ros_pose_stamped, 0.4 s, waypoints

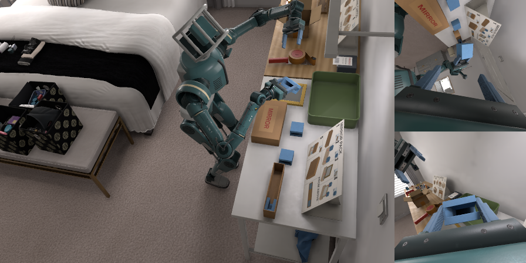R 496 5 1156, 57 80 -19, 82 -58 2, 69. L 462 204 1241, 6 -88 -47, 80 -24 55, 88. Base. Camera 708 -1285 2491, -34 52 -78, 92 34 -17
right_pose: {position: {x: 0.4959, y: 0.0049, z: 1.1564}, orientation: {x: -0.682, y: -0.359, z: -0.569, w: 0.287}}
right_gripper: {position: 0.0692}
left_pose: {position: {x: 0.4616, y: 0.2039, z: 1.2414}, orientation: {x: 0.759, y: 0.401, z: -0.206, w: 0.470}}
left_gripper: {position: 0.0883}
base: {forward: 0.0000, left: 0.0000, turn_left: 0.000}

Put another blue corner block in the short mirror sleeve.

right_pose: {position: {x: 0.4960, y: 0.0044, z: 1.1556}, orientation: {x: -0.681, y: -0.357, z: -0.570, w: 0.289}}
right_gripper: {position: 0.0592}
left_pose: {position: {x: 0.4620, y: 0.2040, z: 1.2405}, orientation: {x: 0.759, y: 0.402, z: -0.206, w: 0.469}}
base: {forward: -0.0171, left: 0.0493, turn_left: 0.039}
